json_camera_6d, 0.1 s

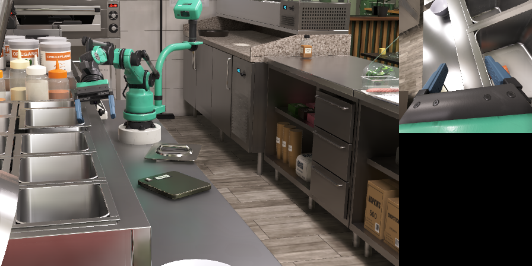R -247 -43 1487, 18 80 -57, -98 14 -12, 68. Camera 543, 2 -97 -24
{"arm": {"position": [-0.247, -0.043, 1.487], "rotation": [0.019, -0.586, -0.810, -0.983, 0.137, -0.123], "gripper": 0.068}}

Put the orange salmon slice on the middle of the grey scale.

{"arm": {"position": [-0.240, -0.048, 1.487], "rotation": [0.018, -0.584, -0.811, -0.982, 0.142, -0.124], "gripper": 0.064}}
